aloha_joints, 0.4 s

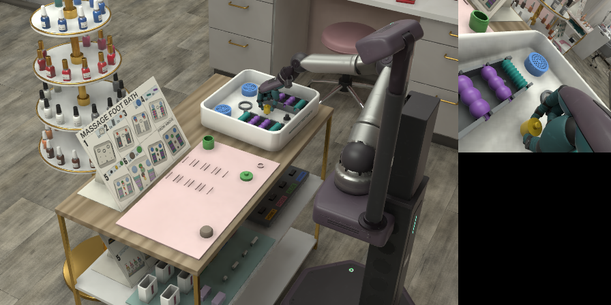R joints 85 57 74 92 -38 41 -29, 528 -256 62, 0 0 -100, 95 30 0, 10, tips 15 30 124, 15 65 125, 7 45 62, -10 42 56, -22 41 51. Torso joints 549. Base. Camera -449 1700 1474, 41 -69 -60, -86 -51 0
[1.489, 0.991, 1.296, 1.611, -0.670, 0.724, -0.512, 0.10, 0.015, 0.030, 0.124, 0.015, 0.065, 0.125, 0.007, 0.045, 0.062, -0.010, 0.042, 0.056, -0.022, 0.041, 0.051, 0.549, 0.000, 0.000, 0.000]

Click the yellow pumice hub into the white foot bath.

[1.482, 1.003, 1.278, 1.618, -0.680, 0.704, -0.513, 0.00, 0.018, 0.055, 0.115, 0.019, 0.042, 0.116, 0.007, 0.045, 0.062, -0.011, 0.042, 0.056, -0.021, 0.041, 0.051, 0.549, 0.000, 0.000, 0.000]
